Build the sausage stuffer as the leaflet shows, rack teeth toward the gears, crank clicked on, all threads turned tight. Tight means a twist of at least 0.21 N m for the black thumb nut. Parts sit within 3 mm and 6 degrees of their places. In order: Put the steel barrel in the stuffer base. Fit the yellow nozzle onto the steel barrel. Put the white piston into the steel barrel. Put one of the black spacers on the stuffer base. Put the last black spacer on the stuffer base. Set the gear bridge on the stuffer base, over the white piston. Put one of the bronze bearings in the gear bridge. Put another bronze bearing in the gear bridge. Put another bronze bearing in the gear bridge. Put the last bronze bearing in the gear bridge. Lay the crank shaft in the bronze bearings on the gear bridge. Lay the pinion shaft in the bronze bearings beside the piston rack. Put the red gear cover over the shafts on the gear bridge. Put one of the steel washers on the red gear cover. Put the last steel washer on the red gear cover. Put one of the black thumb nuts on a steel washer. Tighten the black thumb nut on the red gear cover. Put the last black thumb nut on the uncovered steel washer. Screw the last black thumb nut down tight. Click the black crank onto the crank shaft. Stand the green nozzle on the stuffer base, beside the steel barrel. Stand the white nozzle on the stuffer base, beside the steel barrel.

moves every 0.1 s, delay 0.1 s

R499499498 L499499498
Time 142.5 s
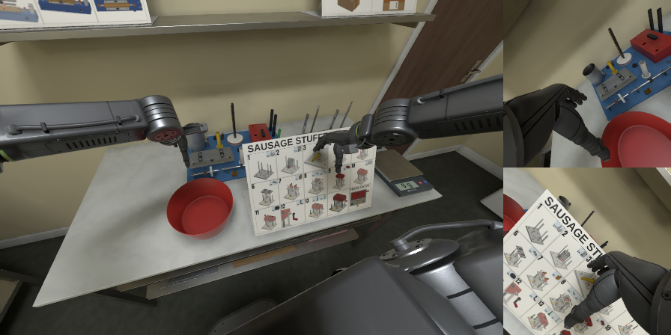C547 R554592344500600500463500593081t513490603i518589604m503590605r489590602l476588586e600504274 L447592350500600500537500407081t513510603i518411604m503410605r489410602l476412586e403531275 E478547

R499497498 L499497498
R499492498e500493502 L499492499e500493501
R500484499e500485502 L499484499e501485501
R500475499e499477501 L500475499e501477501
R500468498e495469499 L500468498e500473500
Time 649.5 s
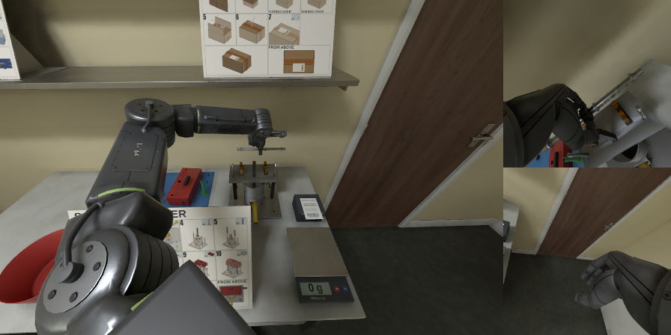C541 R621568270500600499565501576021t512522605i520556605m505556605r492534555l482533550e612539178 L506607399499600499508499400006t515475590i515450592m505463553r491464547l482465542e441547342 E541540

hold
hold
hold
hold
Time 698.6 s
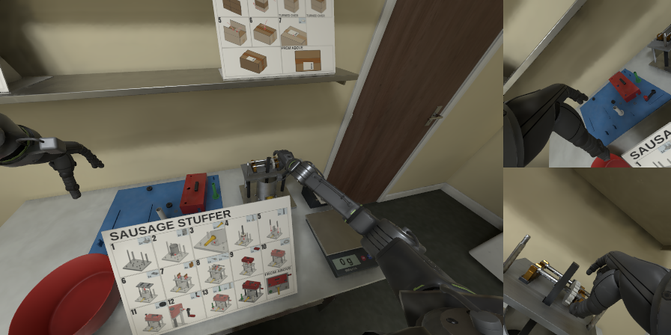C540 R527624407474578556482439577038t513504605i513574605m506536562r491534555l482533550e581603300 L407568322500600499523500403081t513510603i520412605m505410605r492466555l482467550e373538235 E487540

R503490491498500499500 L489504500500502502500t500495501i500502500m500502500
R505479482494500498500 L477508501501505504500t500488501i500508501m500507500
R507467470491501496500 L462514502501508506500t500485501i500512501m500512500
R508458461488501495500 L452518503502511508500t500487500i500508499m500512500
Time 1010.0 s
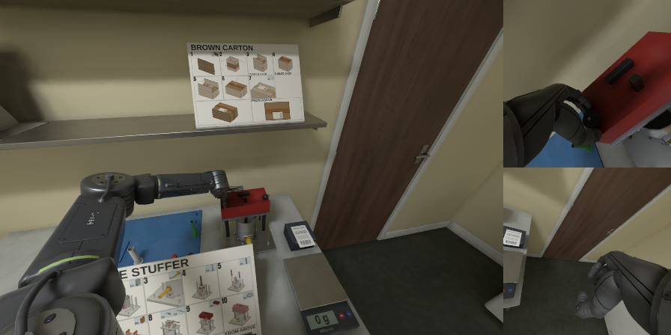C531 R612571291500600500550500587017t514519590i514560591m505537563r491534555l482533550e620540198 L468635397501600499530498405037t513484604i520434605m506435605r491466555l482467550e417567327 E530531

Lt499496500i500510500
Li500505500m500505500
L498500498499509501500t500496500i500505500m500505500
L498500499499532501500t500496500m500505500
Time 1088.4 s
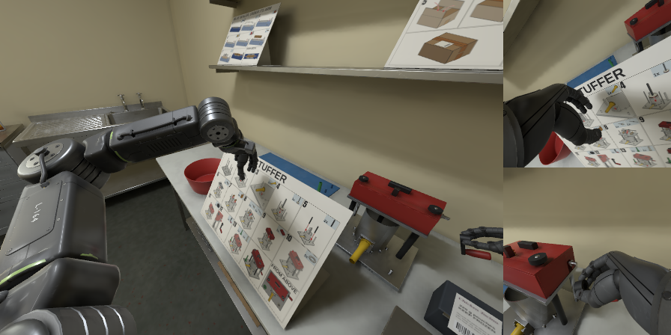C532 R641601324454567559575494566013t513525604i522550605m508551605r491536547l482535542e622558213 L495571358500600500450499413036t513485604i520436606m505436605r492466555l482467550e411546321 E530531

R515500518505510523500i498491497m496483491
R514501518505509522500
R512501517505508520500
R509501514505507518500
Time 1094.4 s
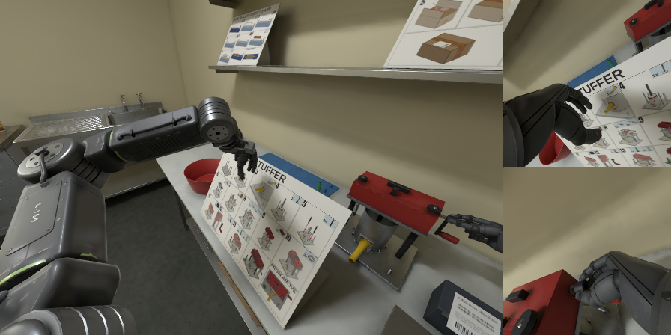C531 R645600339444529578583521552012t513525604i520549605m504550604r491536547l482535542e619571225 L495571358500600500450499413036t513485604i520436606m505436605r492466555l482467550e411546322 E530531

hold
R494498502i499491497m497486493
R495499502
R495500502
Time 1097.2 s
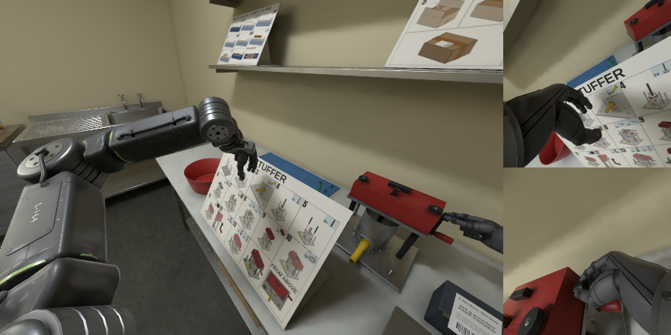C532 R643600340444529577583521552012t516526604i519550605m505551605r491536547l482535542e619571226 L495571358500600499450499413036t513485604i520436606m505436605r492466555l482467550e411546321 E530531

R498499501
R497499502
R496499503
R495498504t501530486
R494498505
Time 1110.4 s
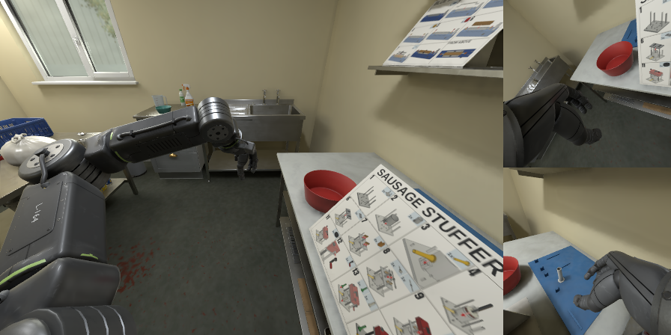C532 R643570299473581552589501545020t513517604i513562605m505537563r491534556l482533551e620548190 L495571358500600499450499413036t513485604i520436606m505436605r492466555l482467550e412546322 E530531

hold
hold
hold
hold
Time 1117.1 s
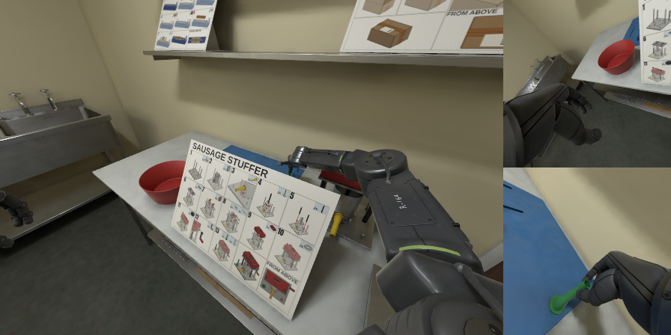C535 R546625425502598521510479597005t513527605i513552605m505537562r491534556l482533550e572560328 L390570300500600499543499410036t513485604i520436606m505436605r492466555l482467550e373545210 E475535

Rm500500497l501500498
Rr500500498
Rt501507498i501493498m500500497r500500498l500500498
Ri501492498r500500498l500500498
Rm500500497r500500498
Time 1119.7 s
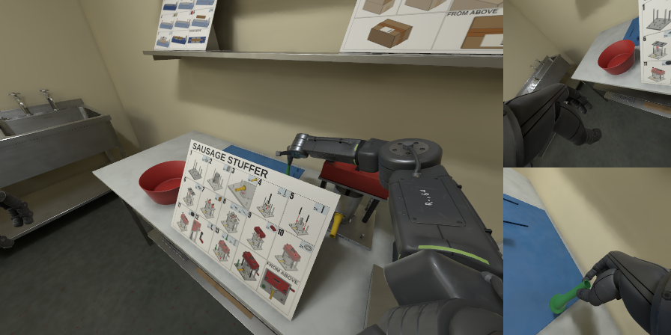C535 R541608417502598521507479598004t513528604i513551605m505537554r492535548l482535544e580551324 L390570300500600499543499410036t513485604i520436606m505436605r492466555l482467550e373545210 E475535

R472449451499496501500r500501499
R472449451499496501500
R472449451498496500500
R472449450498496500500e505480491
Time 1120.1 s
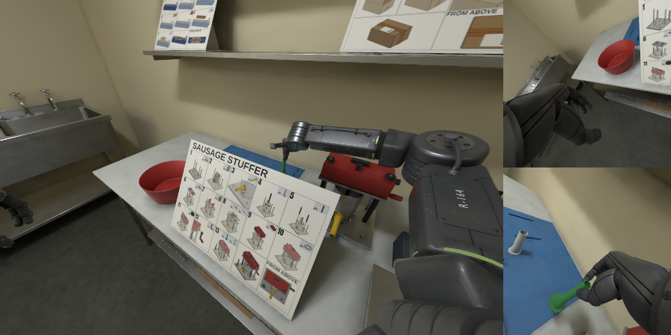C535 R532592402501598521503479598004t514528604i513551605m505537553r492536547l482535543e587545318 L390570300500600499543499410036t513485604i520436606m505436605r492466555l482467550e373545211 E475535

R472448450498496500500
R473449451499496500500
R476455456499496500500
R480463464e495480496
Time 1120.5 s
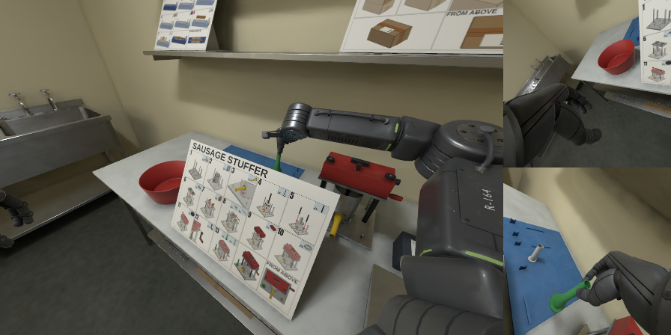C535 R523575387499598520499480598004t514528604i513551605m505537553r492536547l482535543e589539315 L390570300500600499543499410036t513485604i520436606m505436605r492466555l482467550e373545211 E475535

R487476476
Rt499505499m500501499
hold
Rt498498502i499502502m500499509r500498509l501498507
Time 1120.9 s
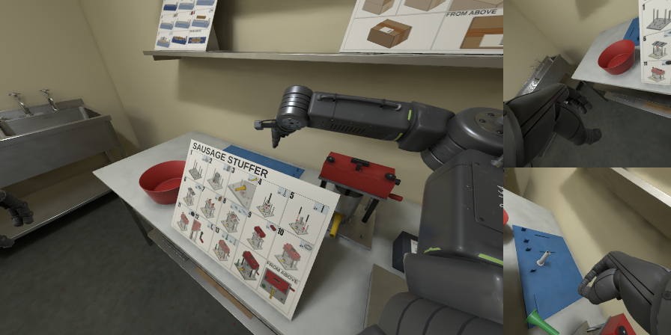C535 R517566378499598520496480598000t515534602i514544603m505537553r492536547l482535543e588534314 L390570300500600499543499410036t513485604i520436606m505436605r492466555l482467550e373545211 E475535

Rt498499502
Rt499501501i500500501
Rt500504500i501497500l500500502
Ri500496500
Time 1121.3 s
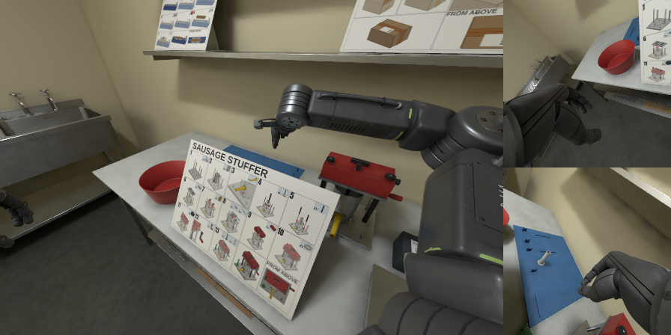C535 R517566377499598519496481598000t512533604i514546605m506536561r492534555l482533549e588534314 L390570300500600499543499410036t513485604i520436606m505436605r492466555l482467550e373545211 E475535

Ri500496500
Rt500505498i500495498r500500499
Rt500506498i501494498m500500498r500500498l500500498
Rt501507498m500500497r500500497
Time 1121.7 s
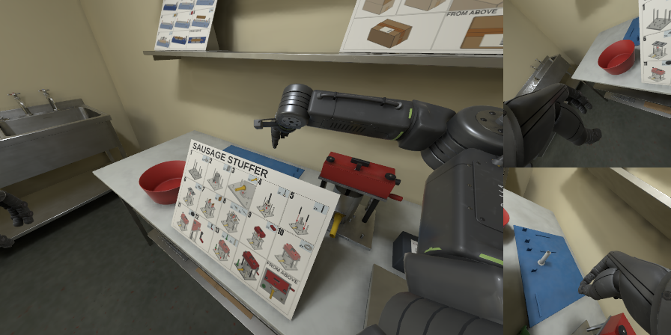C535 R517566377499598519496481598000t513535605i514544606m505536562r492534556l482533550e588534314 L390570300500600499543499410036t513485604i520436606m505436605r492466555l482467550e373545211 E475535

hold
Rm500500498r500500498l500501498
Rm500500498r500500498
Rt501505498i501495498
hold
Rt500499499i500500499m500500501
Rt500489501i499510501m500500503r500500502l501499502
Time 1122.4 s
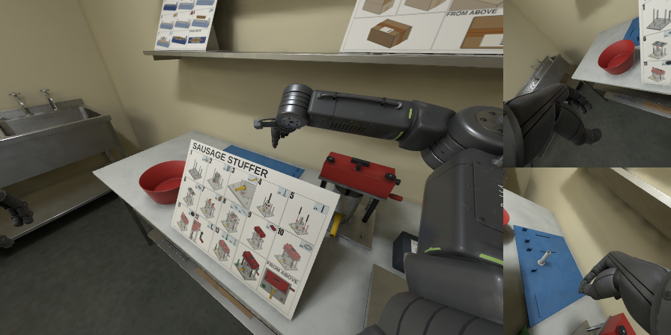C535 R517566378499598519496481598000t513536604i514545605m506537557r492534551l482534546e588534314 L390570300500600499543499410036t513485604i520436606m505436605r492466555l482467550e373545211 E475535

Rt500481500i499518500m500500505r500499503l501499503
Rt500482500i499517500m500499503l500499503
Rm500500502r500500502
Rl500500501
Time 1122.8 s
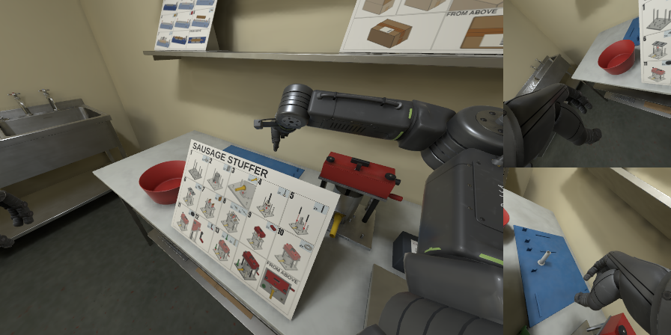C535 R517566377499598519496481598018t512518604i513561606m506536562r492533554l482532549e588534314 L390570300500600499543499410036t513485604i520436606m505436605r492466555l482467550e373545211 E475535

Ri500501500
Rt500500501i500499500
Rt500501500i500499500
Rt500501500
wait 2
B500500497
B499499488
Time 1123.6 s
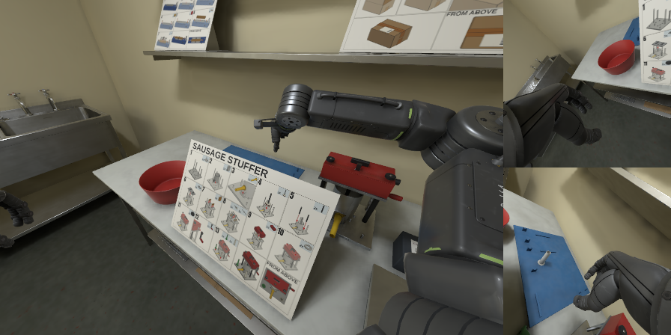C535 R517566378499598519496481598021t512516604i513563605m506536562r492534555l482532550e588534314 L390570300500600499543499410036t513485604i520436606m505436605r492466555l482467550e373545211 E475535

B497498474
B495497460
B494496448
B492496438
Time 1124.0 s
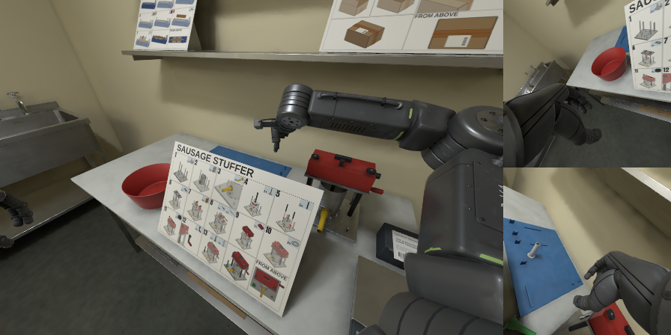C535 R517566377499598519496481598021t512516604i513563605m506536562r492534555l482532550e586534316 L391570300500600500543499410036t513485604i520436606m505436605r492466555l482467550e373545208 E475535

B491496431
B491495427
B492495426
B492495428
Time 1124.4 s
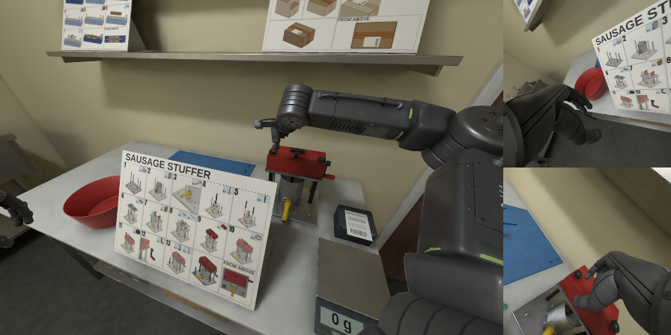C535 R517566377499598519496481598021t512516604i513563605m506536562r492534555l482532550e585534317 L390570300500600500543499410036t513485604i520436606m505436605r492466555l482467550e373545207 E475535

B492495434
B493496442
B494497453
B496498465
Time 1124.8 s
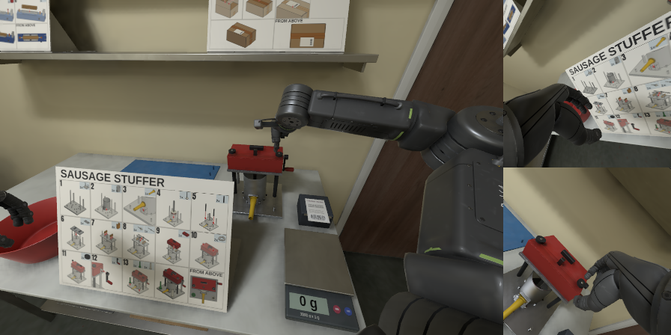C535 R517566377499598519496481598021t512516604i513563605m506536562r492534555l482532550e586534316 L390570300500600499543499410036t513485604i520436606m505436605r492466555l482467550e372545208 E475535

B498498480
hold
hold
hold
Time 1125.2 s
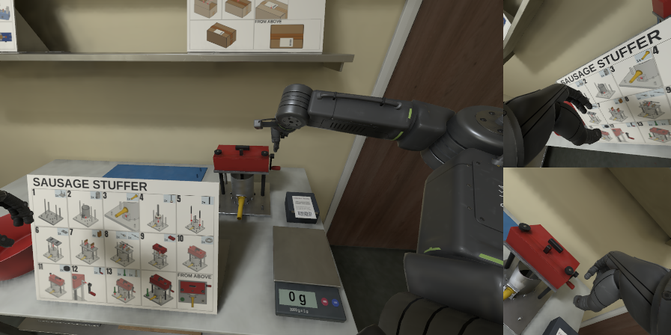C535 R517566378499598519496481598021t512516604i513563605m506536562r492534555l482532550e588534314 L390570301500600499543499410036t513485604i520436606m505436605r492466555l482467550e373545211 E475535

hold
hold
hold
hold
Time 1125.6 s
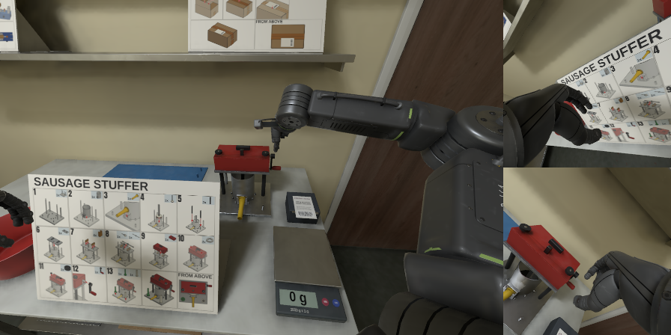C535 R517566377499598519496481598021t512516604i513563605m506536562r492534555l482532550e588534314 L390570300500600500543499410036t513485604i520436606m505436605r492466555l482467550e373545211 E475535

hold
R491508498499498501500
R480518498498496502500
R467530497496493504500
R458538497495491505500
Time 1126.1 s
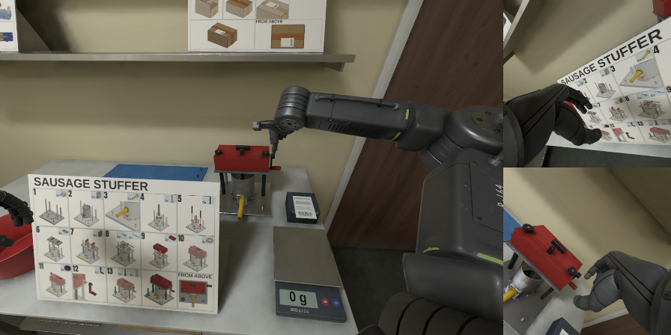C535 R515568377498598518495481598021t512516604i513563605m506536562r492534555l482532550e587534315 L390570300500600500543499410036t513485604i520436606m505436605r492466555l482467550e373545211 E475535

R453543497495490506500
R451545497495489506500e471507519
R450546496494489507500
R449546496494489507500
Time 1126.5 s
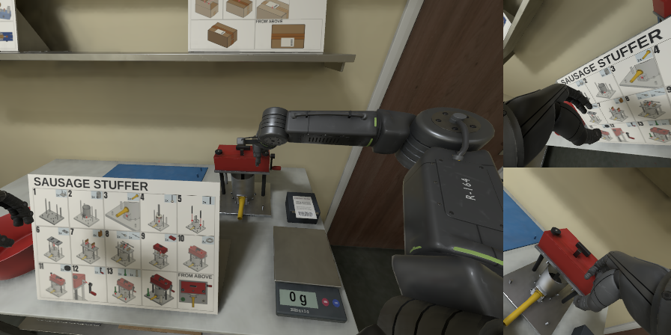C535 R500581377491599512486487598021t512516604i513563605m506536562r492534555l482533550e579536321 L390570300500600499543499410036t513485604i520436606m505436605r492466555l482467550e373545211 E475535

R449547496494489507500
R449546497495489507500
R449547497495489507500e461520517
R449546497495489507500
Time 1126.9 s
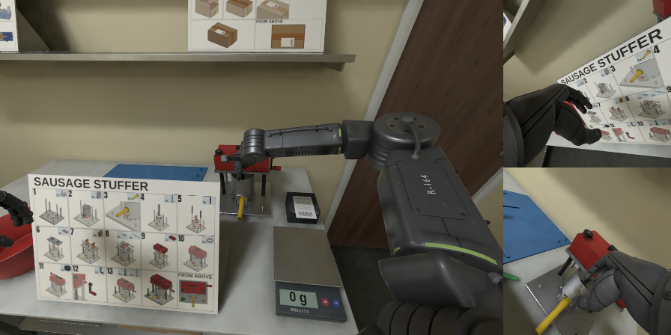C535 R484596376484599504475492596021t512516604i513563605m506536562r492534555l482533550e568541327 L390570300500600500543499410036t513485604i520436606m505436605r492466555l482467550e373545211 E475535

R449546496495489507500
R449546496495489507500
R449546497495489507500
R450547497494489507500
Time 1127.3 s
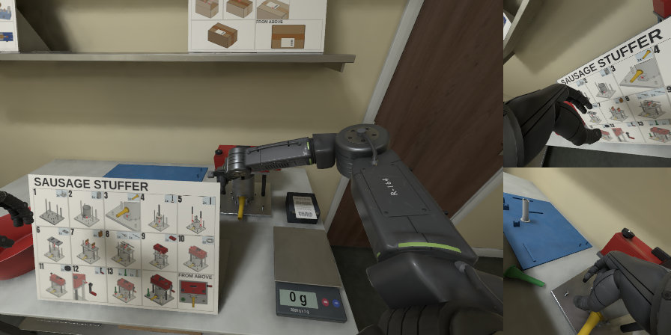C535 R467612375477597495464496593021t512516604i513563605m506536562r492534555l482533550e555548332 L391570300500600500543499410036t513485604i520436606m505436605r492466555l482467550e373545211 E475535

R450547497495489507500e450534503
R450545497495490507500
R455540498496491506500
R463533498497492505500
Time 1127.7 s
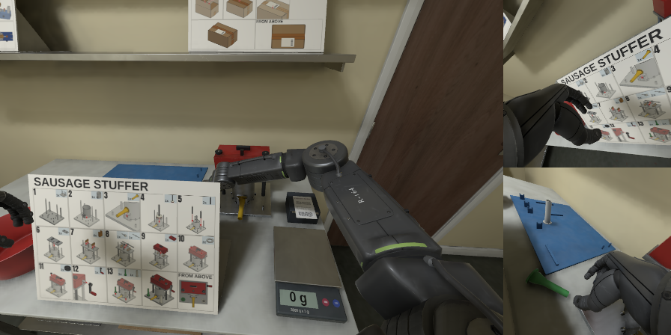C535 R450627374472595485453500588021t512516604i513563605m506536562r492534555l482533550e540559333 L391570300500600500543499410036t513485604i520436606m505436605r492466555l482467550e373545210 E475535

R477521499498495504500
R489510499
hold
hold
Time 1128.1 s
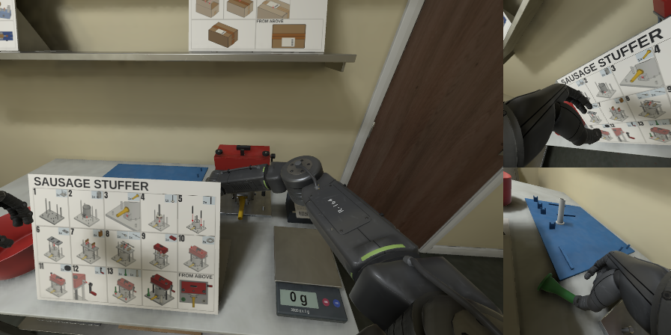C535 R441635373469593480446501584021t512516604i513563605m506536562r492534555l482533550e530567331 L391570300500600500543499410036t513485604i520436606m505436605r492466555l482467550e374545210 E475535

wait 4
R502499499
hold
hold
hold
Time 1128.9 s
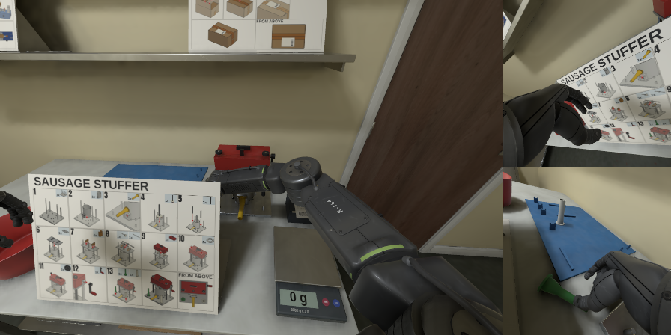C535 R441636373469593480446500584021t512516604i513563605m506536562r492534555l482533550e530567331 L391570300500600500543499410036t513485604i520436606m505436605r492466555l482467550e373545210 E475535

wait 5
R500507495
R498514490501501500500
R495521487
R494524487
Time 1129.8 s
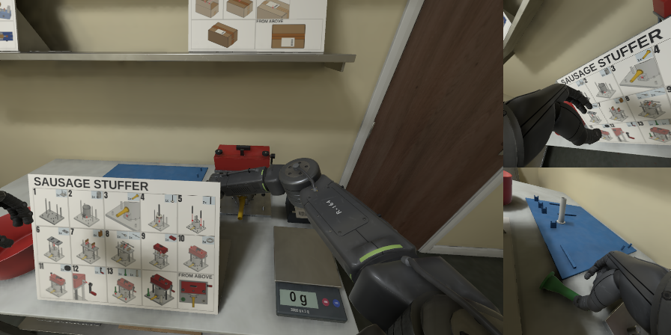C535 R440638372469593481447500585021t512516604i513563605m506536562r492534555l482533550e530568331 L391570300500600500543499410036t513485604i520436606m505436605r492466555l482467550e373545210 E475535

R495523490500501500500
R496518493
R498511495
hold
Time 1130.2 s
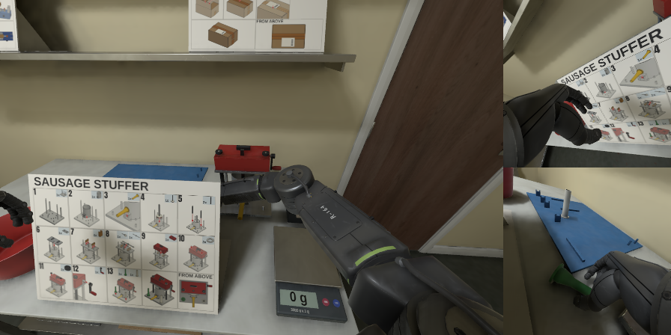C535 R438645369469593481448500585021t512516604i513563605m506536562r492534555l482533550e527572330 L391570300500600500543499410036t513485604i520436606m505436605r492466555l482467550e374545210 E475535

hold
hold
hold
Rt500505500i500495500
hold
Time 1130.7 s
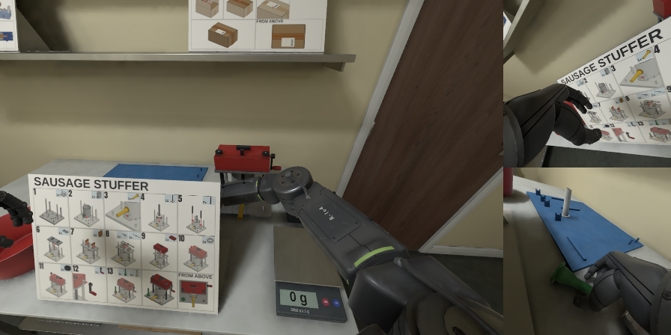C535 R438646369469593481448500585020t512516604i513562605m506536562r492534555l482533550e526573330 L391570300500600500543499410036t513485604i520436606m505436605r492466555l482467550e373545210 E475535

Rt500505500i500495500
Rt500504500i500495500
Rt500504500i500495500
Rt500504500i500494500
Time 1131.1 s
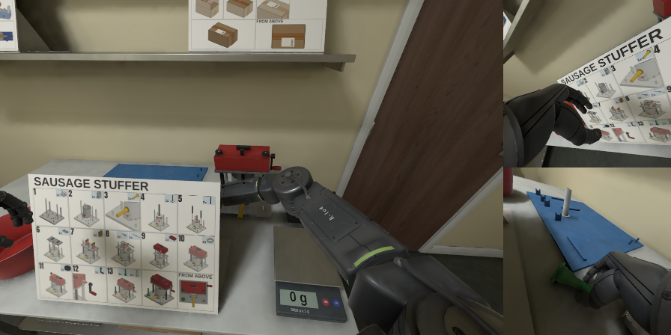C535 R438646369469593481448500585011t513522605i513556606m506536562r492534555l482533550e526573330 L391570300500600500543499410036t513485604i520436606m505436605r492466555l482467550e373545210 E475535

Rt500504500i500494500
Rt500505500i501494500
Rt500501500i500498500
Rt500507498i501493497m500500499l500500499
